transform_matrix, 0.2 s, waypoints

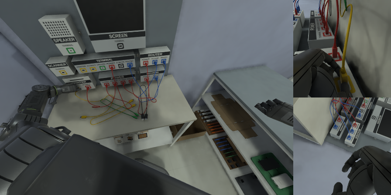R 501 -361 1118, 90 -8 -42, 9 100 0, 13, tips 15 22 90, 15 57 91, 6 36 62, -8 34 55, -18 33 50. L 407 695 915, 62 39 -69, -56 83 -4, 6, tips 15 -26 90, 15 -51 92, 6 -38 52, -8 -37 47, -18 -35 43. Base. Head 21 52. Camera 120 24 1459, 58 22 -79, 35 -94 0
right matrix: -0.417 0.089 0.904 0.501 0.037 0.996 -0.081 -0.361 -0.908 -0.001 -0.419 1.118; gripper: 0.013; thumb: 0.015 0.022 0.090; index: 0.015 0.057 0.091; middle: 0.006 0.036 0.062; ring: -0.008 0.034 0.055; little: -0.018 0.033 0.050
left matrix: -0.555 -0.558 0.617 0.407 -0.404 0.829 0.386 0.695 -0.727 -0.035 -0.685 0.915; gripper: 0.006; thumb: 0.015 -0.026 0.090; index: 0.015 -0.051 0.092; middle: 0.006 -0.038 0.052; ring: -0.008 -0.037 0.047; little: -0.018 -0.035 0.043
base: 0.000 0.000 0.000
head: 0.358 0.908

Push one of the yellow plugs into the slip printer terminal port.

right matrix: -0.418 0.089 0.904 0.501 0.035 0.996 -0.081 -0.360 -0.908 -0.003 -0.420 1.119; thumb: 0.015 0.021 0.090; little: -0.018 0.033 0.049
left matrix: -0.553 -0.558 0.619 0.410 -0.355 0.830 0.431 0.697 -0.754 0.019 -0.656 0.913; gripper: 0.000; thumb: 0.015 -0.051 0.073; index: 0.021 -0.027 0.072
